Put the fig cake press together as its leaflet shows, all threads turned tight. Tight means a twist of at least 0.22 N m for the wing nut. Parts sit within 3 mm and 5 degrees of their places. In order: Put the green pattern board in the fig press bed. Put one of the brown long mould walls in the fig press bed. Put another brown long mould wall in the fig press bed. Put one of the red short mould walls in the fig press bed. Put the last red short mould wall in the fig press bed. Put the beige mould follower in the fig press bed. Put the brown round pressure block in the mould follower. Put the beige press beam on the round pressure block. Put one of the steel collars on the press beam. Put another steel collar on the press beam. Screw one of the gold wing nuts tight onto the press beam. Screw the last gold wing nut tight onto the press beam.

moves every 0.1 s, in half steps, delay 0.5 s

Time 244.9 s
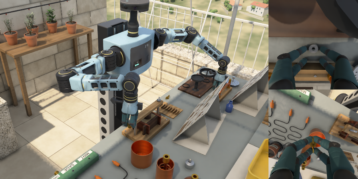C532 R499692484500600500526500597000t518493630i519506630m481506631r481493630e428650507 L659749658500600500563500578029t519523631i519477631m481477631r481523631e599659692

Lm500525487r500475487
L500478504t500484493i500526487m500513493r500486493
L498448502t500486495i500523490m500510495r500490495
Rt501524485i500461466m500460464 L490410499500504500500t500487496i500521492m500508497r500492497
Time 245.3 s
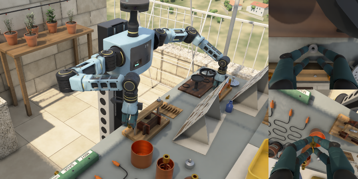C532 R499692484500600500526500597000t518493630i519506630m481506631r481493630e428650507 L659749658500600500563500578021t519518631i519481631m481482631r481518631e599660691

L477384491500508500500t500488496i500519492m500507497r500493497
L451384472500516500500t500490497i500518493m500505498r500495498
L422400448500526500500t500492497i500515494m500502499r500497499
L401420425502536500500t500494499i500511496m500499501r500501501
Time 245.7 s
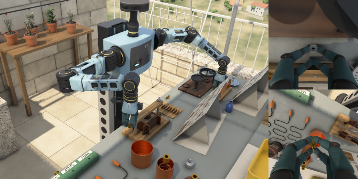C532 R499692484500600500526500597000t518493630i519506630m481506631r481493630e428650507 L659747658500600500563500578016t518516630i519484630m481495626r481505626e598658693

R498500500 L394432412502544502500t500495499i500509497m500497501r500503501
L393438402500548502500t500496499i500507497m500496501r500504501
L396442396500552502500t500497499i500505499m500495502r500505502
L399444393500554502500t500498499i500504499m500495502r500505502
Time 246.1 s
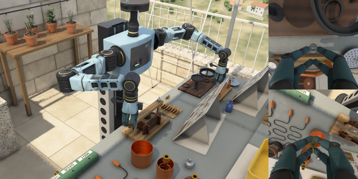C532 R499692484500600500526500597000t519493630i519506630m481506631r481493630e428650507 L654729655501600500568500574017t518516630i519483631m481494627r481506627e593654700

L401446391500556504500t500497499m500497501r500503501
Re500500502 L403446387500558504500i500506498m500499500r500501500e546492439
L408446384500560502500t500495498i500508497m500502499r500498499e552488424
L412446382500562502500t500494498i500510496m500504498r500496498e554484408
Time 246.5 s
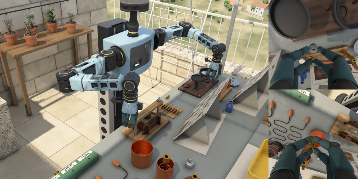C532 R499692484500600500526500597000t519493630i519506630m481506631r481493630e428650507 L634716638501600500586499551018t518517631i519483631m481490628r481510628e592653701

L414446380500562502500t500493498i500511496m500505498r500495498e553484396
L419446377500562502500t500492498i500512496m500506498r500494498e549482381
L423446373498562502500e540480372
L427446372498560502500t500493498i500511496m500501500r500499500e529474365
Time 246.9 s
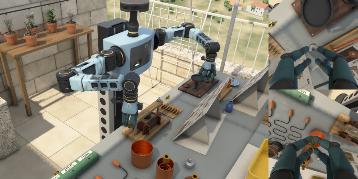C532 R499692484500600500526500597000t519493630i519506630m481506631r481493630e428650507 L620708621501600500597499523019t518518631i519482631m481487629r481512629e599652692

L432446370498560502500t500495498i500509497m500498501r500502501
L436446369498558502500t500497499i500506498m500496502r500505502
L438446367498556500500t500498500i500505499m500494502r500506502
L442448366498554500500i500504499
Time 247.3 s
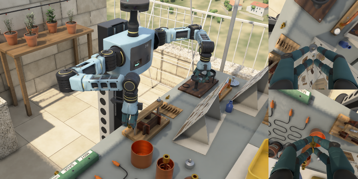C532 R499692484500600500526500597000t519493630i519506630m481506631r481493630e427649507 L605698599501600501599500486017t518517631i519483631m481492627r481507627e608649672

L447450362498550500500m500496501
L455456361498546502500t500498499i500503499r500503501
L461460360498542502500m500498501
L473476380498534500500
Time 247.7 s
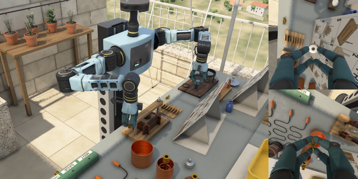C532 R499692483500600500526500597000t519493630i519506630m481506631r481493630e427650507 L593688573500600501586500449018t518517631i519483631m481490629r481510629e609644647

L484496403496526500500t500497499i500505499m500501500r500499500
L493506441496516498500t500494498i500509497m500505498r500495498
L500506472t500493498i500510497m500506498r500493498
Lt500494498i500509497r500495498
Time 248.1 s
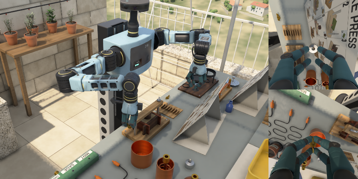C532 R499692483500600500526500597000t519493630i519506630m481506631r481493630e427650507 L586681552500600501570501429019t518518631i519482631m481486630r481514630e601639622

hold
Rt499524486r500539467 L500498502498500500500t500496499i500507498m500499501r500501501
Lt500497500i500505499m500496502r500504502
Lt500498500i500504499m500495502r500505502 B498497500
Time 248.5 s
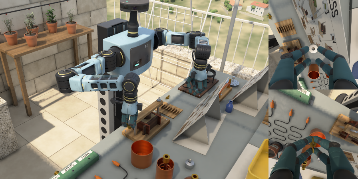C532 R499692483500600500526500597000t519493630i519506630m481506631r481493630e427650507 L583680536500600501559501419018t518517631i519483631m481489629r481511629e592639610

Li500503499r500505501 B492491500
Lt500498499m500497501 B484483500
Li500503499m500497500 B476474500
Lt500499499i500503499r500502500 B470467500
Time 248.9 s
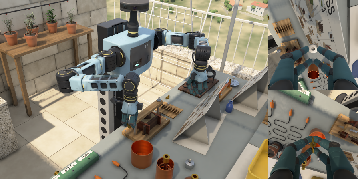C532 R499692483500600500526500597000t518493630i519506630m481506631r481493630e427650507 L583680535500600500559500419018t518517631i519483631m481490629r481510629e592639610

Lm500499500r500501500 B464461500
L498500502t500496499i500506498m500502499r500498499 B460457500
Lt500493498i500511497m500508498r500492498 B458453501
Lt500490496i500516494m500512495r500488495 B456451501
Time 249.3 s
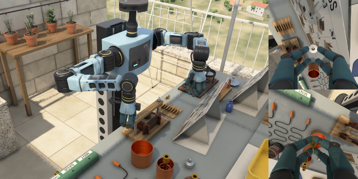C532 R493692483499600500526500597000t518493630i519506630m481506631r481493630e418650506 L577680534500600500559500419019t518517631i519482631m481486630r481514630e583638609

Lt500491497i500515494m500510496r500490496 B455451500
Lt500493498i500511496m500503499r500497499 B456453500
Lt500495499i500508497m500497501r500503501 B459455500
Lt500497499i500506498m500495502r500505502 B463459500
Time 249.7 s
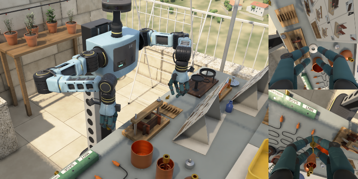C532 R469692479500600500526500597000t518493630i519506630m481506631r481493630e394650502 L553680531500600500559500419019t518517631i519482631m481485630r481514630e559638605

Lt500497499i500505498m500495502r500505502 B468465500
Lt500498500i500504499m500495502r500505502 B474471500
B480478500
Lt500497499i500505498m500499500r500501500 B487486500
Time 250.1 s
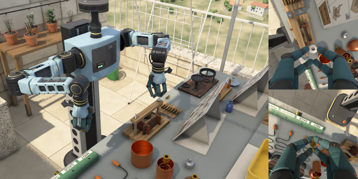C532 R437692474500600500526500597000t518493630i519506630m481506631r481493630e366650498 L521679526500600500559500419017t518517631i519483631m481492628r481507627e531639601

Li500504499m500499500r500501500
Lt500498499m500499500
Lr500501501
Lt500496499i500507498m500502500r500498500
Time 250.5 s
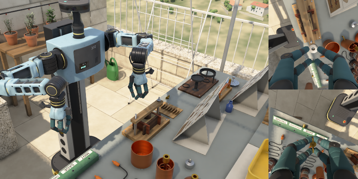C532 R421692472500600500526500597000t518493630i519506630m481506631r481493630e349650495 L505680524500600500559500419019t518518631i519482631m481488630r481512629e513639599

Lt500494498i500509497m500505499r500496499
Li500509497r500495498
Li500508497m500502499r500498499
Lt500496499i500506498m500499500r500501500
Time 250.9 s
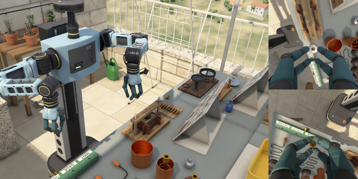C532 R419692472500600500526500597000t518493630i519506630m481506631r481493630e347650494 L503680524500600500559500419019t518518631i519482631m481486630r481513629e512639599

Lt500497500i500505499m500497501r500503502
Lt500498500i500504499m500496502r500504502
Lm500496501
Li500503499r500503501
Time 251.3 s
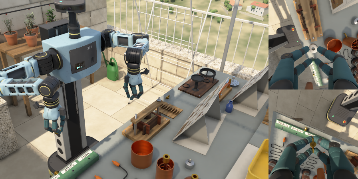C532 R418692471500600500526500597000t518493630i519506630m481506631r481493630e347650495 L502680523500600500559500419018t518517631i519483631m481490629r481510629e511639598

Lt500498499m500497500
L500514504t500499499r500502500
L501542504i500503499
L501576504500500498500
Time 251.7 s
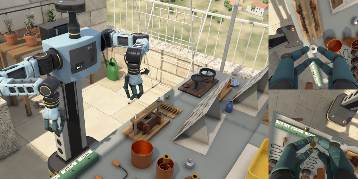C532 R419692471500600500526500597000t518493630i519506630m481506631r481493630e347650495 L502680523500600500559500419019t518517631i519482631m481488630r481512630e512639598

L501606504t500495499i500507498m500504499r500496499
L500610504502500498500t500492498i500512496m500509497r500491497
L500596504t500490497i500515495m500512496r500488496
L500566504500500498500t500492497i500513495m500507497r500493497
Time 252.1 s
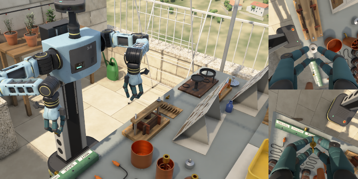C532 R418692471500600500526500597000t518493630i519506630m481506631r481493630e347650495 L502682523500600500559500419019t518518631i519482631m481484630r481515631e512640599

L500534504t500494498i500510497m500501500r500499500
Lt500496499i500508497m500497501r500504501
Lt500497499i500506498m500495502r500505502
Li500505499m500495502r500505502
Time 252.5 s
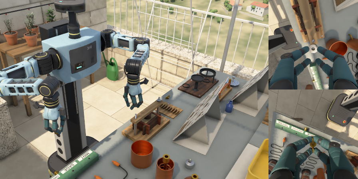C532 R419692471500600500526500597000t518493630i519506630m481506631r481493630e347650495 L503698523501600501559500419017t518517631i519483631m481489629r481510629e513648599

Lt500498500i500504499m500495502r500504502
Lr500504501
Lt500498500i500504499m500497501
L501498506
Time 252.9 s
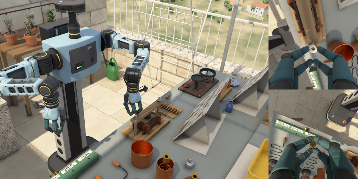C532 R418692471500600500526500597000t518493630i519506630m481506631r481493630e347650495 L503705524502600501559500419018t518517631i519483631m481491628r481509629e514650599

Lt500498499i500503499
Lr500501500
Lm500499500
hold
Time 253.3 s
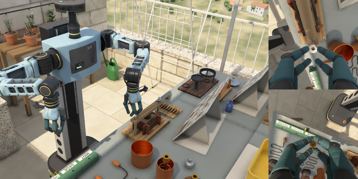C532 R419692471500600500526500597000t518493630i519506630m481506631r481493630e347650495 L503705524502600501559500419019t518517632i519482632m481486630r481514630e514650599

hold
L500502502
L498506502i500504499m500501500r500499500
L498510500i500505499m500502500
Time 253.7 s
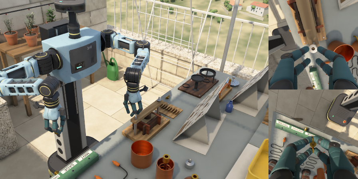C532 R419692471500600500526500597000t518493630i519506630m481506631r481493630e347650495 L503705524502600501559500419019t518517631i519482632m481485630r481515630e514650599

L498510502t500497499i500505498
L500512502m500501500
L500512504t500498500i500504499
Lm500499500r500501500
Li500503499
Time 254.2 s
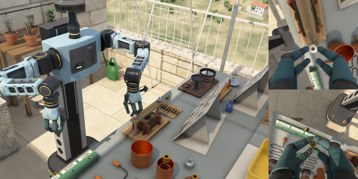C532 R419692471500600500526500597000t518493630i519506630m481506631r481493630e347650495 L503706524502600501559500419019t518517631i519482632m481485630r481515630e514650599

hold
Lm500499500
hold
Rt501524486m500460463 L500502502m500499500
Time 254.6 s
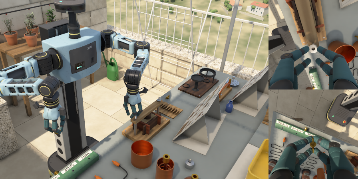C532 R419692471500600500526500597000t518493630i519506630m481506631r481493630e347650495 L503708524502600501559500419019t518518631i519482631m481486630r481514630e514651599

L500512502i500503499
L500524502
L500532504
L500532504
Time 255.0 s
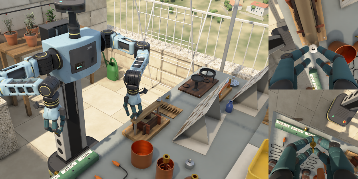C532 R419692471500600500526500597000t518493630i519506630m481506631r481493630e347650495 L503708524502600501559500419019t518518632i519482631m481485631r481515630e514651599

L500522504
hold
hold
L500498502
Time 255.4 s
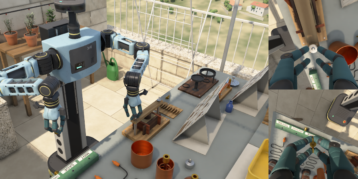C532 R419692471500600500526500597000t519493630i519506630m481506630r481493630e347650495 L503712524502600501559500419019t518518632i519482631m481484631r481515630e513653599

hold
hold
hold
Lt500499499i500502499
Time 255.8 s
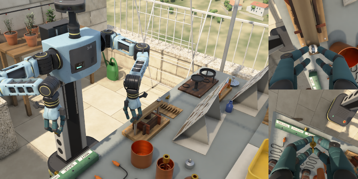C532 R418692471500600500526500597000t519493630i519506630m481506630r481493630e347650495 L503714524502600501559500419019t518517631i519482631m481484631r481515630e513654599

L500500504t500499500i500501500
Lt500501500i500499500m500499500r500501500
Lt500503500i500497500m500497500r500503500
Lt500505500i500495500m500494500r500506500
Lt500508500i500494500m500493500r500507500
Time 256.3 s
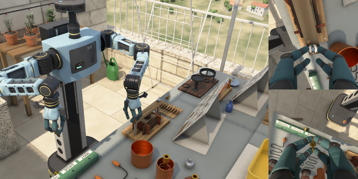C532 R419692471500600500526500597000t519493630i519506630m481506630r481493630e347650495 L503714523502600501559500419019t518517632i519482631m481484631r481515630e513654599

Lt500507500i500497500
Lt500503500r500504501
L500494504
L500468504t500498500
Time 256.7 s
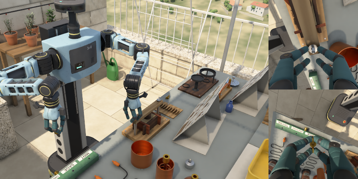C532 R418692471500600500526500597000t519493630i519506630m481506630r481493630e347650495 L503714524502600501559500419023t518519631i519480631m481483631r481517630e513654599

L503440510498500500500r500501500
L521426543488500497500
L544430582477498491500
L566456619462496481500
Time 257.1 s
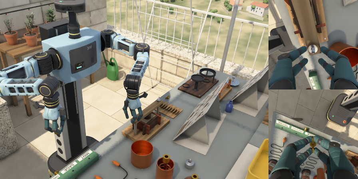C532 R419692471500600500526500597000t519493630i519506630m481506630r481493630e347650495 L503714524502600501559500419033t518525631i519476631m481477631r481523631e513654599

L577486641451494474500
L578510649448494465500
L576524651452494462500
L572530646466492464500
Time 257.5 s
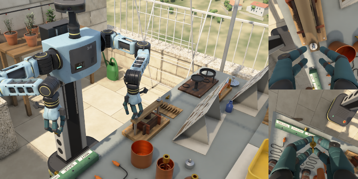C532 R418693471500600500526500597000t519493630i519506630m481506630r481493630e347650495 L506703529504600495559494419031t518524631i519476631m481477631r481524631e519649607

L573532644482490467500
L575532642497488475500
L577534641510486481500
L579534639518486488500
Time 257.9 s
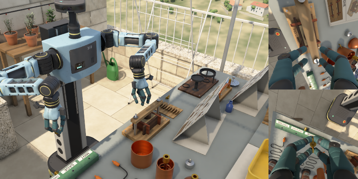C532 R419692472500600500526500597000t519493630i519506630m481506630r481493630e347650495 L519702550521593470558463427031t518524631i519476631m481477631r481524631e529651645

L579534639523486493500
L581534639529486508500
L581536639535488525500
L582544635537490541500
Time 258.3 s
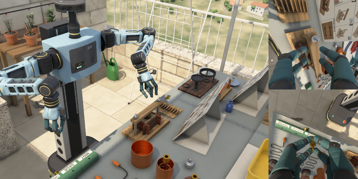C532 R419692472500600500526500597000t519493630i519506630m481506630r481493630e347650495 L532707574539583461553445435031t518524631i519476631m481477631r481524631e522654673

L581556629534492553500
L572576616527494556500
L562592600520494553500
L543594572511494538500e531512464
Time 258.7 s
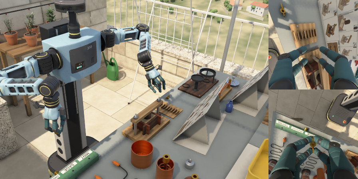C532 R419692472500600500526500597000t519493630i519506630m481506630r481493630e347650495 L548714602541589480559457432031t518524631i519476631m481477631r481524631e513653687

Rt500523487r500539466 L525586543505496523500e524508469
L512556520e515508478
Le507502491
hold
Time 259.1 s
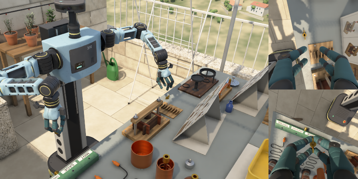C532 R419692472500600500526500597000t519493630i519506630m481506630r481493630e347650495 L560725621514599496570487429031t518524631i519476631m481477631r481524631e514654686

L498500500
hold
L498502500t500495500i500505500m500504501r500495500
L496516500500498500500
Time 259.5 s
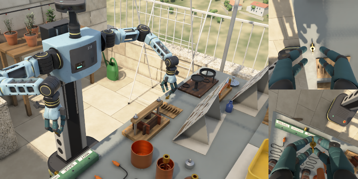C532 R419692472500600500526500597000t518493630i519506630m481506630r481493630e347650495 L564739629500600500572500431031t518524631i519476631m481477631r481524631e517656682

L494534499500496500500m500504500r500495500
L494546499t500494498i500510497m500509497r500491497
L496546501t500499500i500501500m500502500r500499500
L498532502
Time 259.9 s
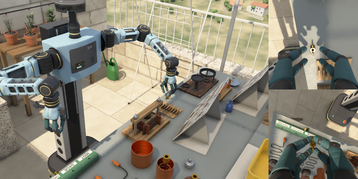C532 R419692472500600500526500597000t518493630i519506630m481506630r481493630e347650495 L564739629500600500572500431030t518523631i519477631m481477631r481524631e517655682

Li500497501
hold
hold
hold
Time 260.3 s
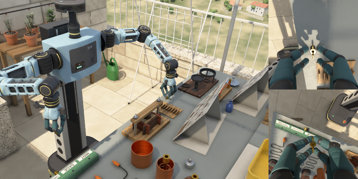C532 R419692472500600500526500597000t518493630i519506630m481506630r481493630e347650495 L564745628500600500573500432017t518517630i519484630m481483630r481517630e518657680

hold
hold
L498498500
hold
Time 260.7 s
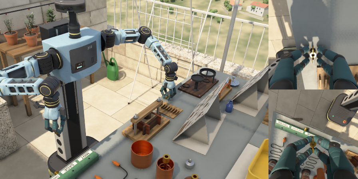C532 R419692472500600500526500597000t518493630i519506630m481506630r481493630e347650495 L563748628500600500573500432020t518518631i519482631m481482631r481519631e518658680

hold
L498500500
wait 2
Lt500495500i500505500m500506500r500495500
hold
Lt500495500i500505500m500506500r500495500
Lt500495500i500505500m500506500r500495500
Lt500495500i500505500m500506500r500495500
Lt500495500i500505500m500506500r500495500
Lt500494500i500505500m500506500r500495500
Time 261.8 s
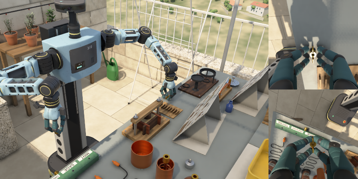C532 R419692472500600500526500597000t518493630i519506630m481506630r481493630e347650495 L563748628500600500573500432016t518516631i519483631m481484631r481517631e518658680

Li500505500m500502500r500495500
Lt500491495i500515493m500515492r500485493
Lt500481488i500531480m500531479r500470481
Lt500472479i500541465m500541464r500460466
